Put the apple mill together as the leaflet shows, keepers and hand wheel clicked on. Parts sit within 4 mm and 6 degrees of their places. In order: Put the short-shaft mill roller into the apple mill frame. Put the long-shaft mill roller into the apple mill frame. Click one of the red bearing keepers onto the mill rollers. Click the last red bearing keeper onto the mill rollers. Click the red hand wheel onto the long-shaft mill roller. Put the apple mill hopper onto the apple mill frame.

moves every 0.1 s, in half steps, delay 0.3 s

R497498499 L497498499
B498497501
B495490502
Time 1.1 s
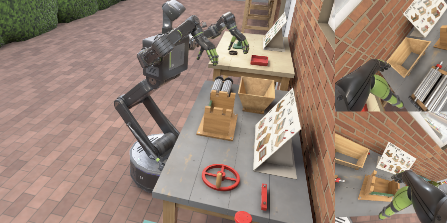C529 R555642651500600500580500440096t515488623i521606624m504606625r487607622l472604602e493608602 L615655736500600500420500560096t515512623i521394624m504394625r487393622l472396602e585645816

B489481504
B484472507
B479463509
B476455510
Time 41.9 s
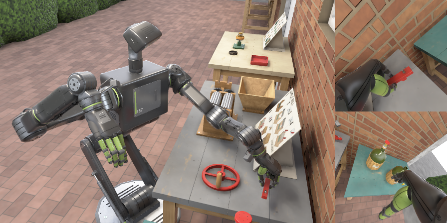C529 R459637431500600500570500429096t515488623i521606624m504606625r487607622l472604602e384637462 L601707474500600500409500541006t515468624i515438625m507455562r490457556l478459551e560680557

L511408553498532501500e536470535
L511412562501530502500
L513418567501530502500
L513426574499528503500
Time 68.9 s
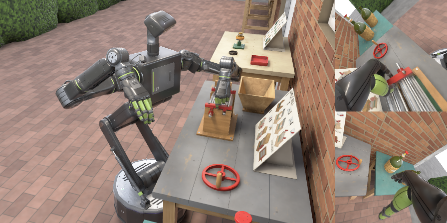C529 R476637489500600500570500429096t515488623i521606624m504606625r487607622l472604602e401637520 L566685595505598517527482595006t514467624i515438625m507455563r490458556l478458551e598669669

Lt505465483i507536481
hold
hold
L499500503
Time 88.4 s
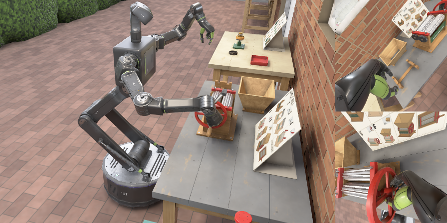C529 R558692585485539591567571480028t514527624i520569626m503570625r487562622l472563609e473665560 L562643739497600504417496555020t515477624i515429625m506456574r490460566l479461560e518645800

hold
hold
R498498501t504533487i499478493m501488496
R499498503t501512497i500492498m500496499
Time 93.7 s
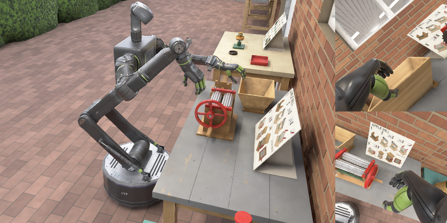C529 R529645567488594533591523466051t515514624i521580625m504580625r487580622l472582609e454643552 L615691696560575472437566541046t515483625i521423625m504423625r488423622l472420610e526684780

L506526494498502501500
L508532493t500495500i500505500m500505500r500506500l500503500
L508528493t500495500i500505500m500505500r500506500l500503500
L510528497t500495500i500505500m500505500r500506500l500504500
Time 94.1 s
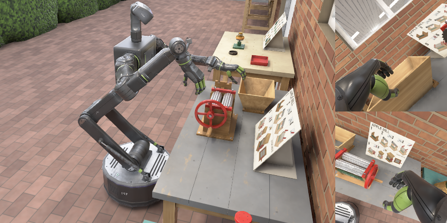C529 R529645567488594533591523466051t515514624i521580625m504580625r487580622l472582609e454643552 L615694695559575471437566541039t515480625i521427625m504427625r488427622l472423610e526686779

L510530497t500495500i500505500m500505500r500506500
L508528498t500495500i500505500m500505500r500506500l500504500
L508524499t500495500i500505500m500505500r500506500l500505500
L506520500t500495500i500505500m500505500r500506500l500505500
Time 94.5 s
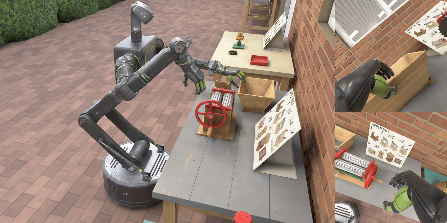C529 R529645567488594533591523466051t515514624i521580625m504580625r487580622l472582609e454643552 L617700694559575471437566541029t515475625i521432625m504432625r488433622l472426610e525688777

L504514501t500495500i500505500m500505500r500506500l501506500
L503506501t500495500i500505500m500505500r500506500l501506500
Lt500494500i500505500m500505500r500506499l500506500
L498500501t500494500i500506500m500505500r500506499l500506500
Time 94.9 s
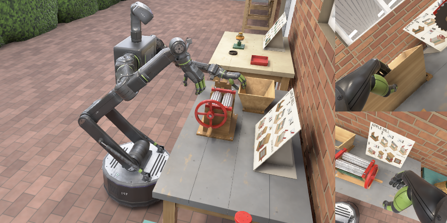C529 R529645567488594533591523466051t515514624i521580625m504580625r487580622l472582609e454643552 L619706693559575471437566541016t515469625i521438626m504439625r488442622l472432610e525692774

Lt500498500i500506500m500505500l500506500
Lt500500499i500501499m500505499l500506500
R499498503 Lt500489497i500507498m500502499r500502500l500508500
Lt503470488i499516494m500505497
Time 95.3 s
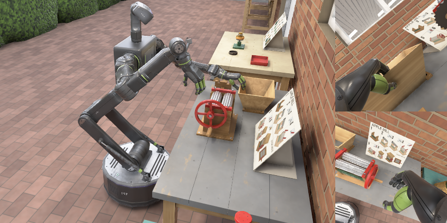C529 R529645567488594533591523466051t515514624i521580625m504580625r487580622l472582609e454643552 L620706693559575471437566541007t515465625i521442627m504445626r488449621l472440610e525692774

Lt506457476i499524489m501510494
L498492501t507454471i498528486m501512493r501507497
L500470500499502498500t506455472m501513493r501508496l500501499
L499440496t506456473i499528486
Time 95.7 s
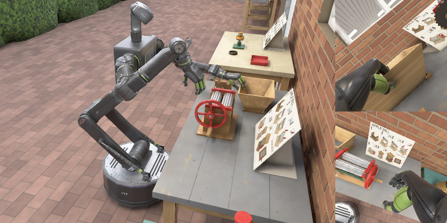C529 R529645567488594533591523466051t515514624i521580625m504580625r487580622l472582609e454643552 L620706693559575471436566541003t516463625i520443626m504446625r488449622l472448610e525692774

L494414487499502498500t505456472m500512493
L488402476
L487398466499502498500e534458487
L484402457e535460478
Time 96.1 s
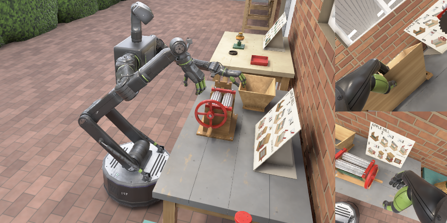C529 R529645567488594533591523466051t515514624i521580625m504580625r487580622l472582609e454643552 L619697691558576471436564542001t517462624i521444626m505447625r487451621l472449609e528686775

L480406452499502496500
L477410448
L473412448499502496500
L467416448
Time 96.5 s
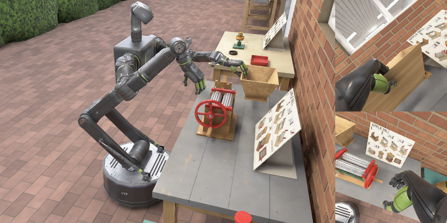C529 R529645567488594533591523466051t515514624i521580625m504580625r487580622l472582609e454642552 L617678684557577470436564543001t517461624i521444626m504448624r487451621l472449609e534679772

L455422445t504456473m501511494
L449428445
L441436445e523470448
L432446444
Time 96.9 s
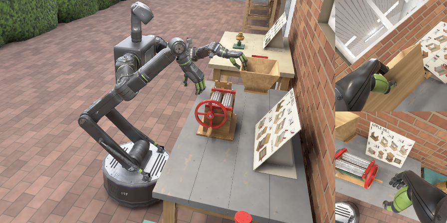C529 R529645567488594533591523466051t515514624i521580625m504580625r487580622l472582609e454643552 L610659670557576470437564543001t517461624i521444626m503448624r487451621l472449609e543672760

L424458445
L420468446t503456472r502506497
L416478447499498498500
L414484448e507486435
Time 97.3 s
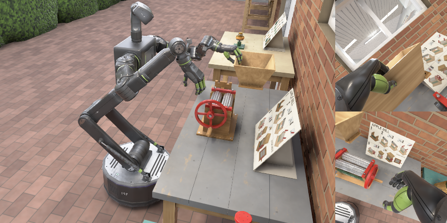C529 R529645567488594533591523466051t515514624i521580625m504580625r487580622l472582609e454643552 L595648657557576470437565543001t517462624i521444626m502448624r487451621l472449609e547666748

L413490446499498496500e503486432
Re496496499 L414496448e498490427
L414502448499498496500t502456473i498528485e492494423
L418504448e487492420
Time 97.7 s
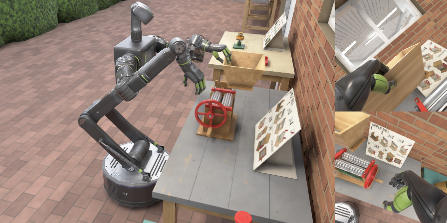C529 R529645567488594533591523466051t515514624i521580625m504580625r487580622l472582609e454643552 L577645644558576470436565542001t517461624i521444626m502448624r489451621l472449609e549664733

L426506452499498496500e485492427
L436508457e484494436
L452512469e485498452
L469516481e488504470
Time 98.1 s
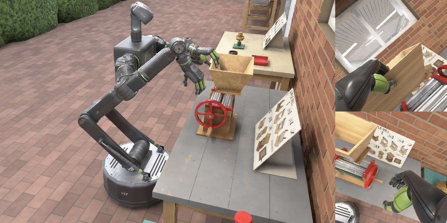C529 R529645567488594533591523466051t515514624i521580625m504580625r487580622l472582609e454642552 L559646632559575471436565541001t517462624i521444626m502448624r488451621l472449609e547662717

L485514492e494506487
L494510500
L497502503499498496500
L499498503
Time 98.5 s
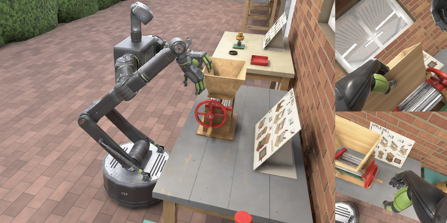C529 R529645567488594533591523466051t515514624i521580625m504580625r487580622l472582609e454642552 L552650627559575471436566541001t517462624i521444626m502448624r488451621l472449609e545663711

hold
hold
L497496505t501456473r501507496
hold
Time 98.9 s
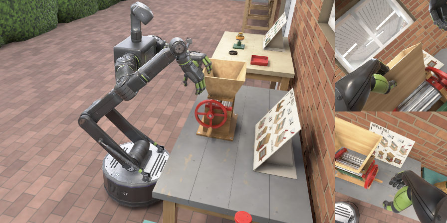C529 R529645567488594533591523466051t515514624i521580625m504580625r487580622l472582609e454642552 L552651626560575472436566540001t517462624i521444626m502448625r488451621l472449609e544664710

L497496503
L496504501499502498500
L496510501
L497514503499502496500
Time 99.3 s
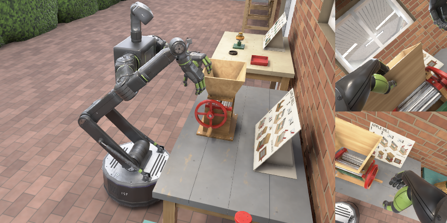C529 R529645567488594533591523466051t515514624i521580625m504580625r487580622l472582609e454642552 L552651627560575472436566540001t517462624i521444626m502448624r489451621l472449609e544664710

L497512503499504496500
L497506503
L495502504
L497500503
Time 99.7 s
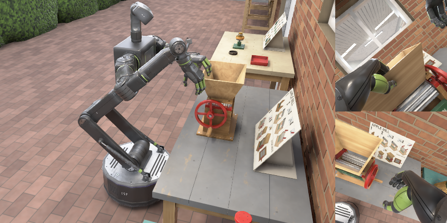C529 R529645567488594533591523466051t515514624i521580625m504580625r487580622l472582609e454642552 L552655626559575471437566541001t517462624i521444626m502448624r489451621l472449609e544666711

Lt500457473m502512493
hold
L497496503
hold
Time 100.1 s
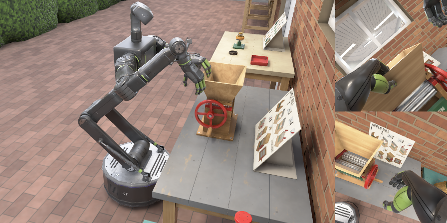C529 R529645567488594533591523466051t515514624i521580625m504580625r487580622l472582609e454642552 L552656626559575470437565542001t516462624i521444626m502448624r489451621l472449609e544667712

Lm504513492
hold
L499502503
L499508503500500500500t499456473m503512493
L499512503
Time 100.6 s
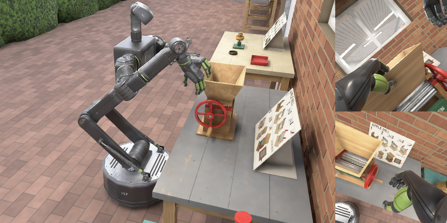C529 R529645567488594533591523466051t515514624i521580625m504580625r487580622l472582609e454642552 L552656626559575470437565542001t516462624i521444626m502448624r489451621l472449609e544667712

L499510503m500510495r500507496
L499508503m496506497
L497504503m497507496
Lt500457474m500511494r502508496
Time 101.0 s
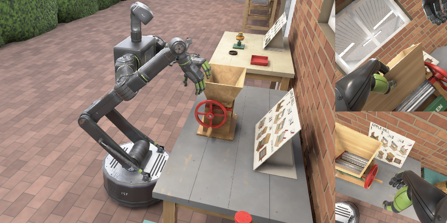C529 R529645567488594533591523466051t515514624i521580625m504580625r487580622l472582609e454642552 L552659626558576471436564542002t517462624i522444626m509447625r489451621l472449609e544669713

L499498503
hold
hold
L499496503500500500500t498476490i499515494m501506497r500504498
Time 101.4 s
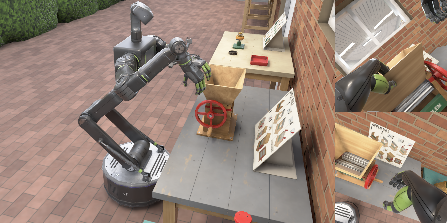C529 R529645567488594533591523466051t515514624i521580625m504580625r487580622l472582609e454642552 L552660626558576470436565542001t516462624i521444626m504447625r488450621l472449609e543670713

L499492503t499500500i500501500m501500500r499500500
Lt500502500i500498500m500498500r500498500l500498500
L499494503t500503500i500496500m500496500r500496500l500495500
Lt499508499i500490499m499489500r501490500l500486500
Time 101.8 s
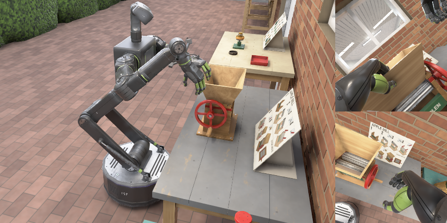C529 R529645567488594533591523466051t515514624i521580625m504580625r487580622l472582609e454642552 L552660626557577470436564542003t516463625i522443626m504447625r488450621l472449609e543670713

Lt499516499i499484499m500482500r500479501l499481501
Li499488499r500483500l500485501
Lt499508500l500489500
Lt500501500i500499500r499496500l501495499
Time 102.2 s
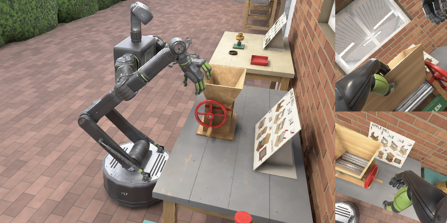C529 R529645567488594533591523466051t515514624i521580625m504580625r487580622l472582609e454642552 L552660626558576470436565542022t516472624i522434625m503436625r488439622l472436609e544670713

Lt500500501i500499500m500498500r499496500l501496500
L491480505t500512500i500487500m500487500r500485500l501486500
L483456507e503470484
L477444507500502500500i500490500r500490500e505458482
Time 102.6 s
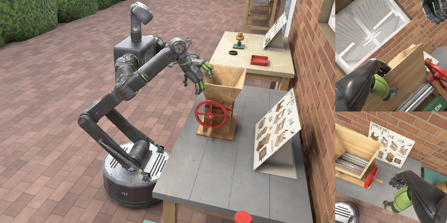C529 R529645567488594533591523466051t515514624i521580625m504580625r487580622l472582609e454642552 L552660626558576470436565542038t515480624i521427625m504427625r487428622l472425609e544670713

L477442507e509446489
L480448510497506505500e511452501
L483456512492514509500e512466517
L477448514494518514500e513452521
